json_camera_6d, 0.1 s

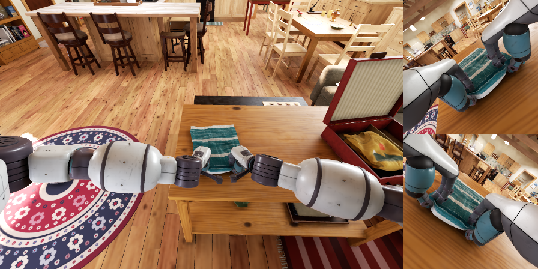R 146 145 766, -5 58 81, -17 -81 57, 8, tips 22 44 152, 30 73 155, 6 72 154. L 11 146 764, 6 57 82, -18 81 -56, 7, tips 23 -44 152, 30 -71 154, 6 -70 153. Base. Head 0 45. Camera 1449, 0 -71 -71
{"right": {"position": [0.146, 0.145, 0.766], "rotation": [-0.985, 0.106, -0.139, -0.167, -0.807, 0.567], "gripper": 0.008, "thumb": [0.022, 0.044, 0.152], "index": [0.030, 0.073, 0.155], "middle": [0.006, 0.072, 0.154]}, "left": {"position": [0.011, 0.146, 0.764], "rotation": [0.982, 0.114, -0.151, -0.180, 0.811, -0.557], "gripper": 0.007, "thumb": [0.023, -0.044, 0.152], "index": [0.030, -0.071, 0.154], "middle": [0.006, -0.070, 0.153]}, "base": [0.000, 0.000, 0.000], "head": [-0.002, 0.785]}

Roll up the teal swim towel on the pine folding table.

{"right": {"position": [0.146, 0.148, 0.764], "rotation": [-0.985, 0.108, -0.137, -0.167, -0.818, 0.550], "gripper": 0.005, "thumb": [0.022, 0.046, 0.152], "index": [0.030, 0.069, 0.153], "middle": [0.006, 0.071, 0.153]}, "left": {"position": [0.011, 0.148, 0.762], "rotation": [0.982, 0.117, -0.148, -0.180, 0.822, -0.540], "gripper": 0.000, "thumb": [0.022, -0.046, 0.152], "index": [0.030, -0.066, 0.153], "middle": [0.006, -0.069, 0.153]}, "base": [0.000, 0.000, 0.000], "head": [-0.002, 0.785]}
